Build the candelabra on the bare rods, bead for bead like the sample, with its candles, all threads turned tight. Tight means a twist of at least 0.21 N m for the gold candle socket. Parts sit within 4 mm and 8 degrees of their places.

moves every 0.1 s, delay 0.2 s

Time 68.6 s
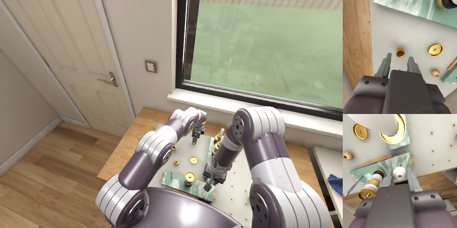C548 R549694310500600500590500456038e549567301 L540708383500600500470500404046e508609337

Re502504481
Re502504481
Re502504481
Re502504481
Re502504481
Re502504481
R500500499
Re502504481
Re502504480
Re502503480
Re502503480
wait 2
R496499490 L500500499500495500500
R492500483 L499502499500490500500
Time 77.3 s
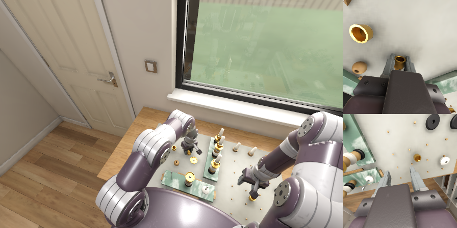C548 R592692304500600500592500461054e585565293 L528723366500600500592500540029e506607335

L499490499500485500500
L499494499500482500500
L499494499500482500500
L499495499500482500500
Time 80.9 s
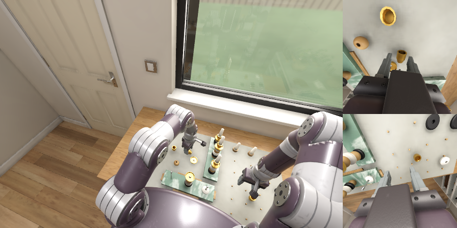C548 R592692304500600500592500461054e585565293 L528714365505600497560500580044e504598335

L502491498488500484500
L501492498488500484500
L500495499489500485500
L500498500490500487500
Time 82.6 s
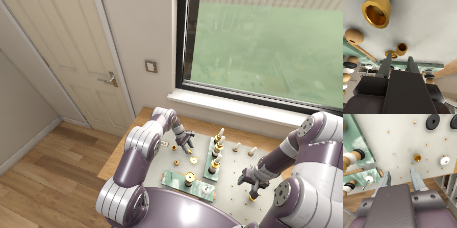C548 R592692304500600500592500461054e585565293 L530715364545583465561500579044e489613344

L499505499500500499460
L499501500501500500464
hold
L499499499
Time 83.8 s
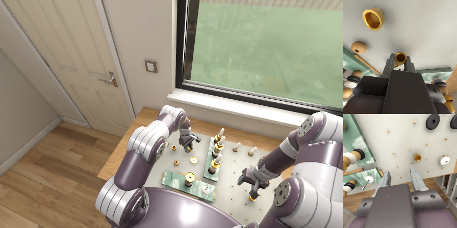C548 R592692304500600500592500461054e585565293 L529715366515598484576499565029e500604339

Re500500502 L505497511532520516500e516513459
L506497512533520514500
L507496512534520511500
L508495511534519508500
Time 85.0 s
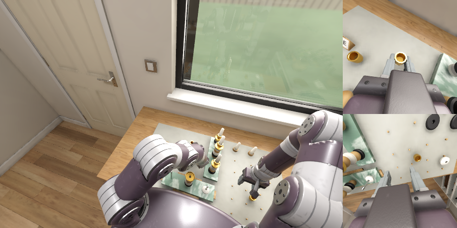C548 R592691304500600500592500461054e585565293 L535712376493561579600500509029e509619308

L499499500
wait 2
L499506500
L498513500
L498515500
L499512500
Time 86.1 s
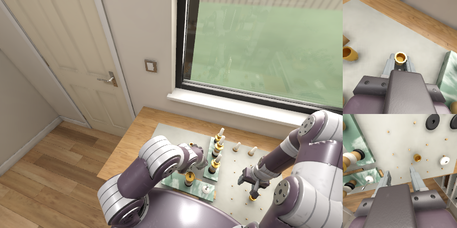C548 R592691304500600500592500461054e585565293 L534719377492561579600500510029e509626308

hold
L499503499498501500515
hold
hold
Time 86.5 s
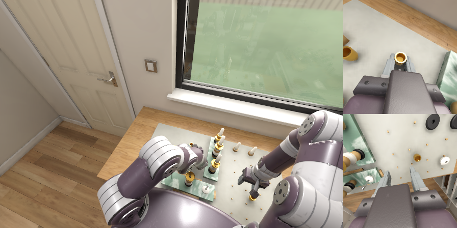C548 R592691304500600500592500461054e586565294 L535719377492561579600500509031e510626309

hold
R501500499500500500506 L498497499
R513503499 L499486499
R526508499500499500500 L499474499498499499500
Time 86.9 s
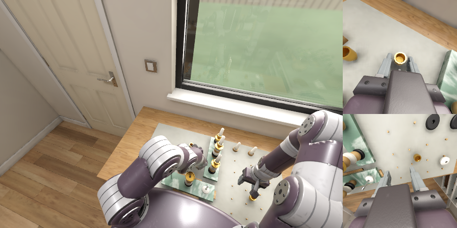C548 R592691304500600500592500461054e585565294 L535720377493562578600500509044e509626309

R540512499 L499471498490494498500
R549515499500498500500 L498475496479489497500
R551515499 L498483496471486495500
R550515499500499499500 L499489498467485493500
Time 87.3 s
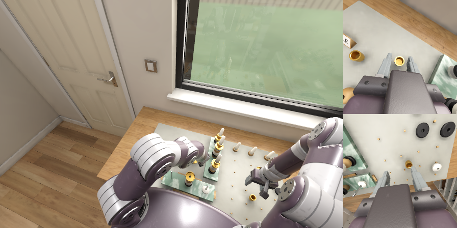C548 R606696304499600500592501462060e594569292 L534710376490570571599499514044e509616310

R549515499500498498500 L500494500467484490500
R549515499 L500497502468484488500
R550515499500499499500 L501498502472486488500e490499536
R551515499500499499500 L502499500478489488500
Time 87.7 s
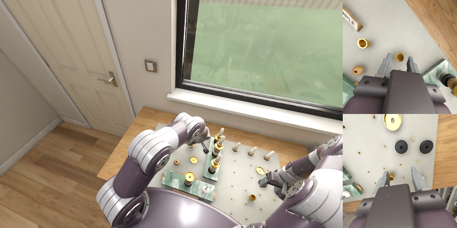C548 R628703304499600500593501465060e606579288 L533707376488595528593500536044e510599324

R545513499501498499500 L502499499487493492500
R535510498
R521505498
L498499499499500499500
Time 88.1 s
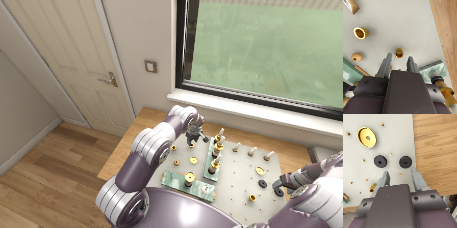C548 R649710303499600500594501466060e616592283 L534707376500600501587500549044e506601335

hold
L498500500500500500500
hold
hold
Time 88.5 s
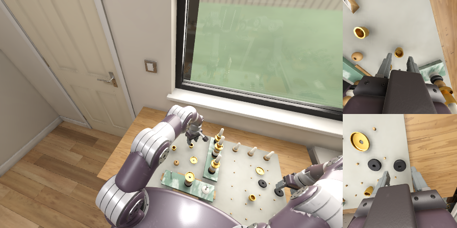C548 R652711303499600500594501467060e619596283 L534707376500600500587500549044e506601336

L499501498500495500500
L499504498500490500500
L498507498500486500500
R499499500 L498510499500484500500
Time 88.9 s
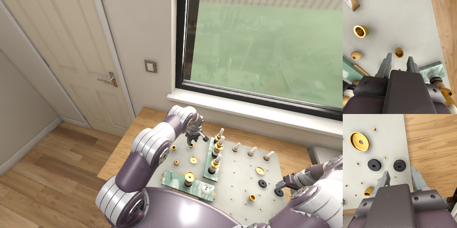C548 R652711303500600500594500467060e618596283 L534708376500600500585500553044e506601336

L498517499500487500500
L498523498500491500500
L499520499
L499515499
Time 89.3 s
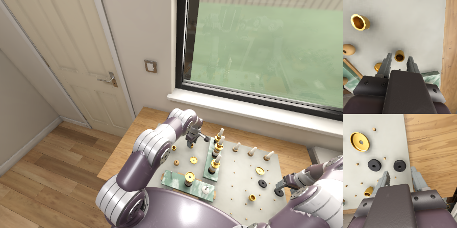C548 R652711303500600500594500467060e618596283 L534715376500600499572501569044e506606336

L499507499
hold
hold
L499499499501500500460
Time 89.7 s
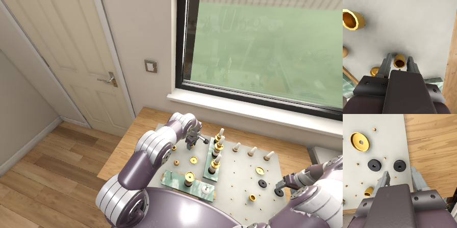C548 R652711303500600500594500467060e618596282 L534720375500600500571501571044e506612336

L499499500500500500460
L499499500500500499464
hold
L498493498500499500500
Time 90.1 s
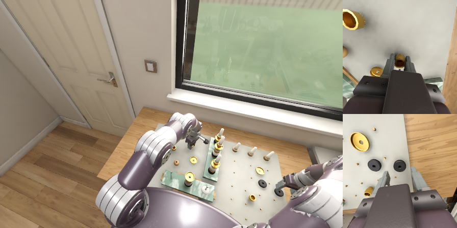C548 R652711303500600500594500467060e618596283 L534720376500600500571500571029e506612336

L498481497500496500500
L496469493500491500500
L492462484500486500500
L490459477500483501500
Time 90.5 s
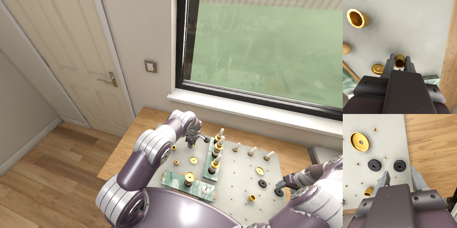C548 R652711303500600500594500467060e618596282 L534715375501600500567499574029e506608336

L489459471499481501500
L488462467499480500500
L487464464499481500500
L487467461499481501500
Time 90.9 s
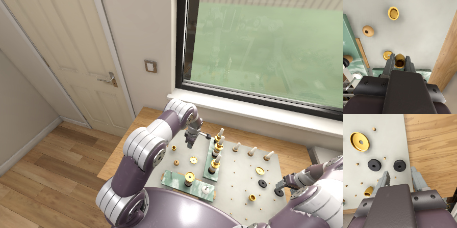C548 R652711303500600500594501467060e618596283 L530698364501600501546499589029e504588330

L488470458499480501500
L489474456499481501500
L488478454499481500500
L488482453499481500500
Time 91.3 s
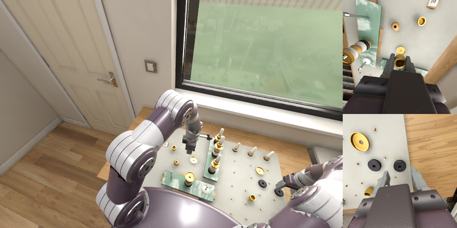C548 R652711303500600500594501467060e619596283 L525684347500600501518499598029e500571319

L490485452499481501500
L491490451499481501500
L491494451499481500500
L493498459499483500500
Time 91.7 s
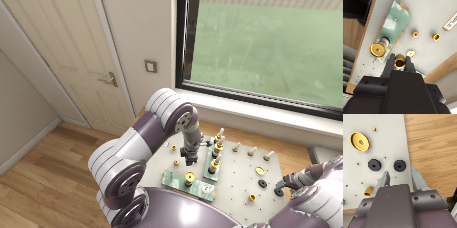C548 R652711303500600500594500467060e619596283 L521677327500600501490499599029e497559306

L495500473499487500500
L497501485499492500500
L498500492499496500500
L499500495
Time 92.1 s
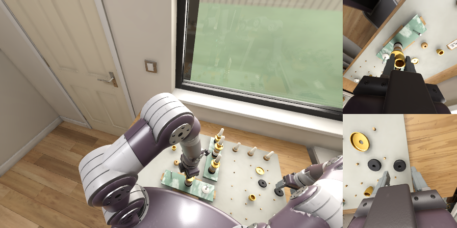C547 R652711304500600500594500467060e619596283 L519677313500600501468499595029e496556297

hold
hold
hold
hold
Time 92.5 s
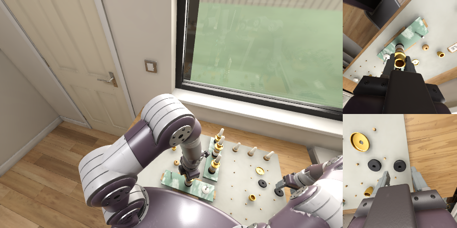C548 R652711304500600500594500467060e619596283 L519677311500600500466500594029e496556296

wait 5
R499509500 L505500503
R500519501 L511501505
R500524502 L510503504
R500522501 L505505502
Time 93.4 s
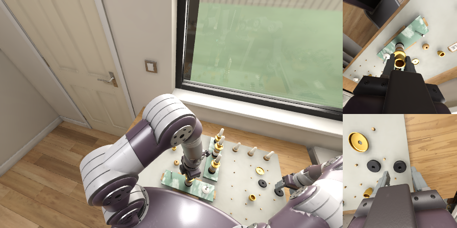C547 R653714304499600500594501467060e619597283 L521677312500600500466500594029e497556297

R499517499 L501507501
R498511499500500499460 L499508500
R498504499500500499460 L498506499
R499500500500500500460 L498504499
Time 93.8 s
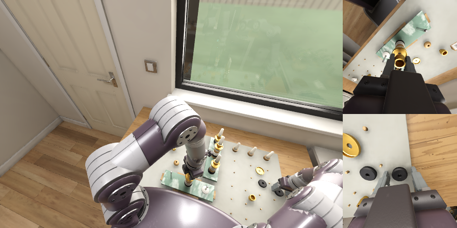C548 R653723304499600500594501466060e620607284 L523680313500600500466500594029e500558298

R499499500500500500490 L499502500
R499499499500500500490
R499499499500500500490
hold
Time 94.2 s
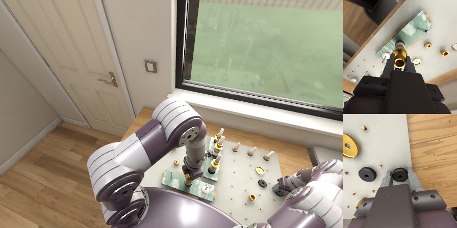C547 R653724304500600500594500467043e620608285 L523682313500600500466500594029e501560299

R499499500
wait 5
R499499501
hold
hold
hold
L499501500500523500500
L499501500500546499500
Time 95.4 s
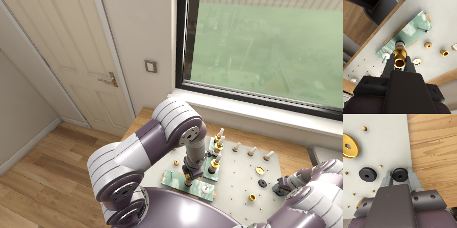C547 R653724305500600500594500466043e620608285 L523682313500600500466500594029e501560299

L499501500500554499500
L499501500500555499500
L499501500500555499500
L499501500500555500500
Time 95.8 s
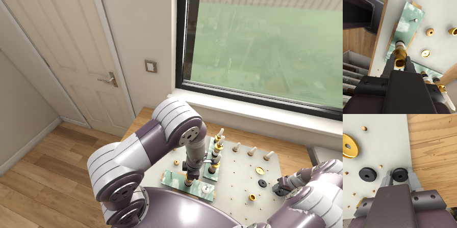C547 R653724305500600500594500466043e620608285 L523682313500600500519500598029e501560299

L499501500500556500500
L499501500499556500500
L499501500499556500500
L499501499499556500500
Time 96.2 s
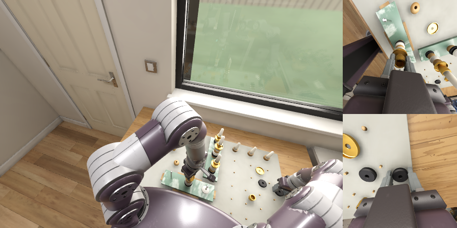C547 R653724305500600500594500466043e620608285 L523682313500600500586500552029e501560299

L499501500500556500500
L499501500500556500500
L499501500499555500500
L499501500499556500500
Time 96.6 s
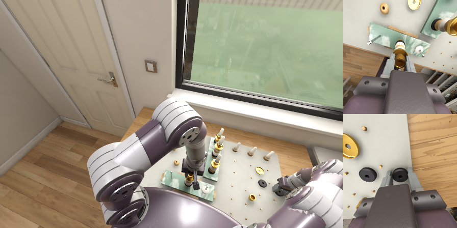C547 R653724305500600500594500466043e620608285 L523682313500600500596500471029e501560299

L499501500500556500500
L499501500500556500500
L499501500500556500500
L499501500500556500500
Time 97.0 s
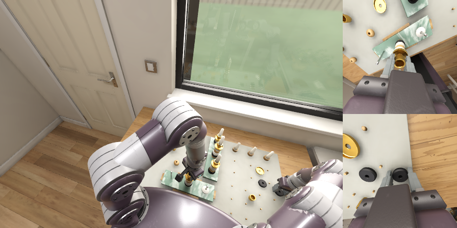C547 R653724305500600500594500466043e620608285 L523682313500600500543500410029e501560299

L499501500499556500500
L499501500499555500500
L499501500499555500500
L499501499499555500500
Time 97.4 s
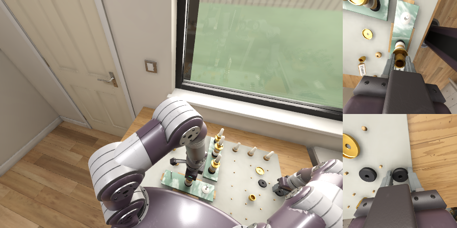C547 R653724305500600500594500466043e620608285 L523682313500600500461500408029e502560299

L499501499499555500500
L499500499499556500500
L499500500499556500500
L499500500499555500500
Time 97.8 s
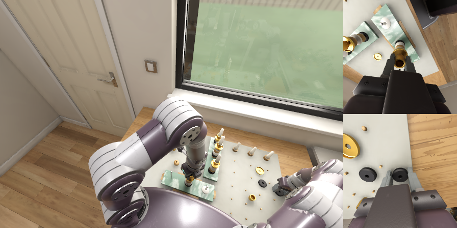C547 R653724305500600500594500466043e620608285 L523682313500600501406500466029e502560299

L499500499500555500500
L499500499500552500500
L499500500499532500500
L499500500499511500500
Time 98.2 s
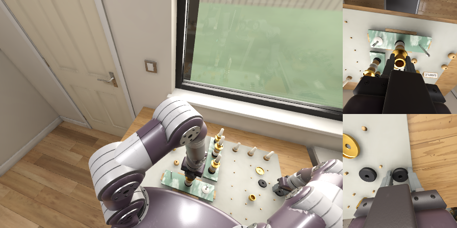C548 R653724305500600500594500466043e620608285 L523682313500600501412500548029e501560299

hold
L499500499500500500500
hold
hold
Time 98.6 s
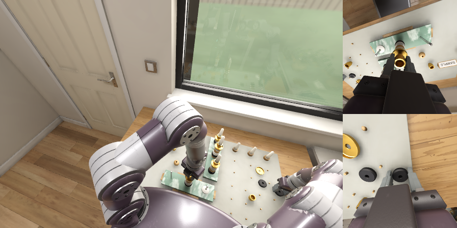C547 R653724305500600500594500466043e620608285 L523682313500600500430500571029e502560299

L499500500500500500510
hold
hold
L498500499
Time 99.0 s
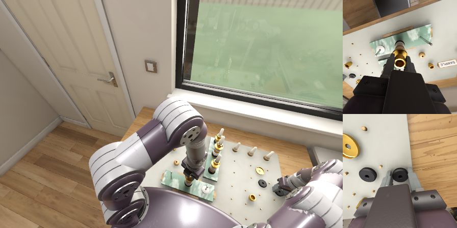C548 R653724305500600500594500466043e620608285 L523682313500600500430500571030e502560299

L498500499500496500500
R498499499 L499499499500476500500
L499499499500456500500
L499499499500447500500
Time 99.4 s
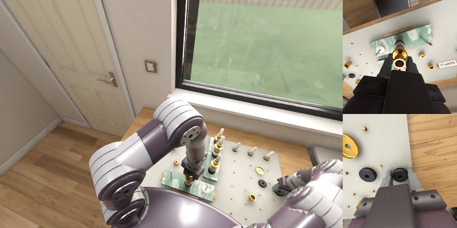C548 R653724304500600500594500466043e620608284 L523682313500600500428500570039e502560299

L498499500500445500500
L498499500500445500500
L499500499501445500500
L499500499501446501500
